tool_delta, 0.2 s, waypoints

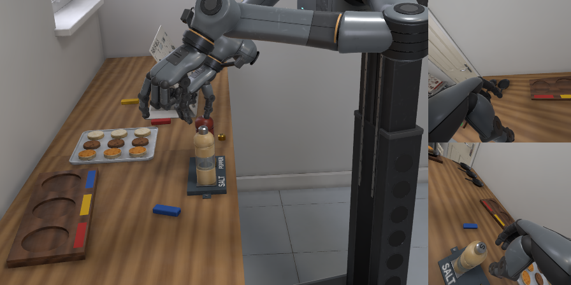R -78 555 1436, -1 100 0, -90 -1 -43, 38, tips 16 20 124, 26 74 125, 6 74 125, -13 40 67. L -119 389 1057, -12 98 17, 77 -2 63, 46, tips 17 -4 124, 27 -88 125, 6 -44 75, -13 -40 66. Base. Camera 1610, -2 41 91, 100 6 0

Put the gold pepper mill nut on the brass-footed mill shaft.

R451499495501500511501t500500500i500500500m500501501r500500500 L501500500500500500499t500500500i500500500m500500500r500500500 B500500500
